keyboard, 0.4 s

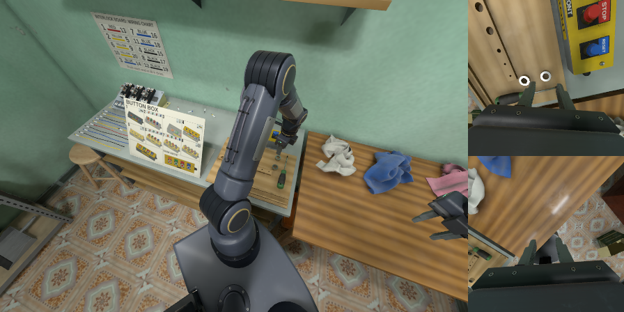R 535 496 103, 0 100 0, 44 0 -90, 39. L 231 659 497, -1 100 0, 64 0 77, 42. Base. Head 60 55. Camera 1533, 0 82 57, 100 0 0

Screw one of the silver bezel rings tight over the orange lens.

L> f25
